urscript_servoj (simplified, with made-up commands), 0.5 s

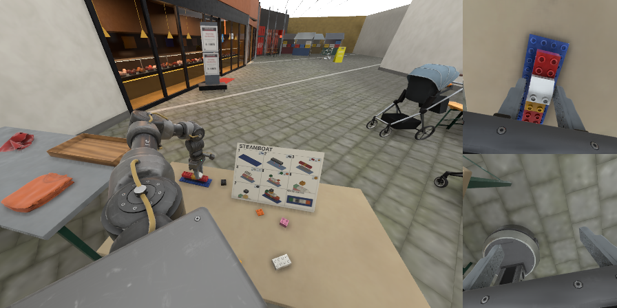R joints 106 52 -121 106 -71 5 142, 487 -397 163, 0 0 -100, 0 -100 0, 110. L joints 87 87 -115 74 -63 7 30, 309 731 61, -1 1 -100, -76 -65 0, 41. Torso joints 750. Base. Head 56 36. Camera 99 75 692, 45 67 -59, 83 -55 0
right: servoj([1.8585, 0.9129, -2.1048, 1.8492, -1.2318, 0.0862, 2.4748])
right: rq_move(0)
left: servoj([1.5159, 1.5120, -2.0125, 1.2880, -1.0983, 0.1213, 0.5155])
left: rq_move(161)
set_torso([0.750])
set_base([0.000, 0.000, 0.0000])
set_head([0.9856, 0.6291])

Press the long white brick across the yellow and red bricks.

right: servoj([1.8572, 0.9150, -2.1054, 1.8487, -1.2302, 0.0853, 2.4724])
left: servoj([1.5899, 1.5618, -1.9360, 1.3998, -1.2375, 0.0482, 0.4681])
left: rq_move(135)
set_base([0.000, 0.000, 0.0001])
